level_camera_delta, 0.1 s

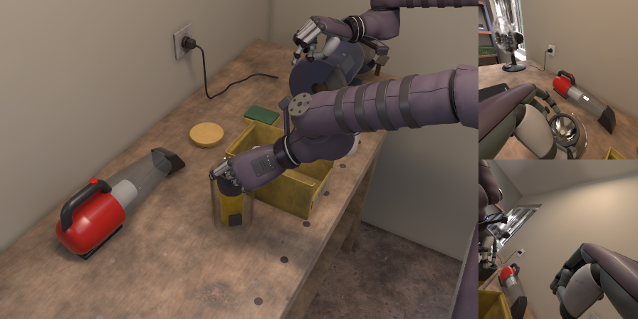R 137 555 977, -74 62 -26, -58 -79 -20, 0, tips 22 46 89, 16 42 140, 6 35 80, -9 32 70, -22 31 63. L -18 670 714, -36 75 55, 85 2 53, 45, tips 16 0 140, 15 -81 141, 7 -37 65, -9 -36 57, -23 -36 52. Camera 1725, 0 67 74, 100 0 0

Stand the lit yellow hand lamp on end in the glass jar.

R500500500t500500500i500500500m500500500r500500500l500500500 L501500499500500500504t500504500i500497500m500500500r500500500l500500500
